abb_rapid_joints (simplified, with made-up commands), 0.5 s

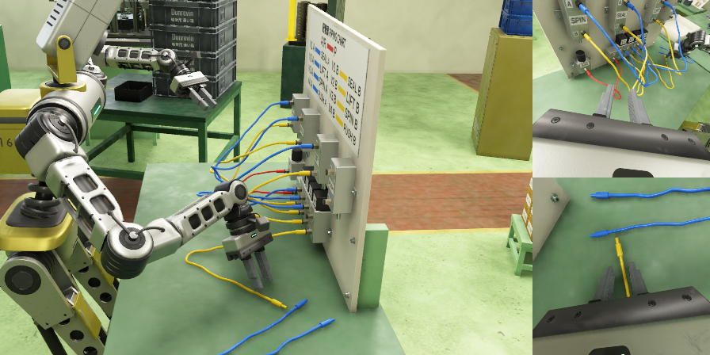R joints 47 42 -58 101 -149 97 90, 499 -270 46, 34 -33 -88, -69 -72 0, 26. L joints 76 110 -75 122 -43 43 -52, 379 339 281, 61 -60 -52, -71 -71 0, 25. Torso joints 412. Base. Camera 383 -1331 758, 10 91 -39, 99 -9 3
T_ROB_R: MoveAbsJ [46.6,41.5,-58.0,101.1,-148.8,96.5,89.9], v10, fine, tool0;
T_ROB_R: g_MoveTo 25.8;
T_ROB_L: MoveAbsJ [76.2,110.5,-74.8,122.3,-42.6,43.2,-51.9], v10, fine, tool0;
T_ROB_L: g_MoveTo 25.5;
Set_torso [411.8];
Set_base [0.0,0.0,0.0];

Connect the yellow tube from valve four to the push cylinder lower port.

T_ROB_R: MoveAbsJ [45.0,41.0,-58.8,96.3,-150.3,91.2,88.9], v80, fine, tool0;
Set_base [0.2,0.0,0.0];
